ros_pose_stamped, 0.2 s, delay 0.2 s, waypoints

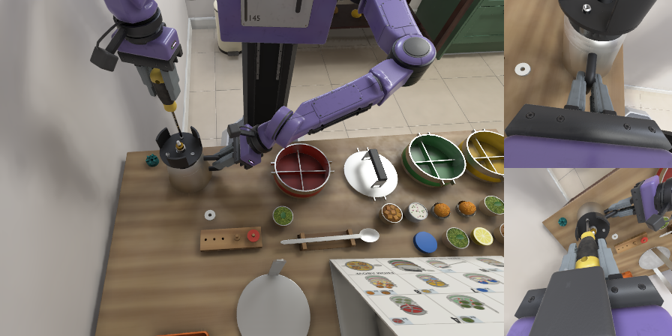R 500 -232 287, 0 0 -100, 22 97 0, 33. L 526 -143 61, 6 -77 -64, -100 -8 0, 14. Base. Camera 896 -50 674, -50 -1 -87, -3 100 1
right_pose: {position: {x: 0.4999, y: -0.2325, z: 0.2869}, orientation: {x: 0.113, y: 0.994, z: 0.001, w: 0.001}}
right_gripper: {position: 0.0329}
left_pose: {position: {x: 0.5261, y: -0.1426, z: 0.0613}, orientation: {x: 0.667, y: -0.613, z: 0.312, w: 0.287}}
left_gripper: {position: 0.0137}
base: {forward: 0.0000, left: 0.0000, turn_left: 0.000}

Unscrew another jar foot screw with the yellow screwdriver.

right_pose: {position: {x: 0.5002, y: -0.2322, z: 0.2897}, orientation: {x: 0.576, y: 0.817, z: 0.003, w: -0.002}}
right_gripper: {position: 0.0000}
left_pose: {position: {x: 0.5255, y: -0.1416, z: 0.0617}, orientation: {x: 0.667, y: -0.613, z: 0.313, w: 0.287}}
left_gripper: {position: 0.0000}
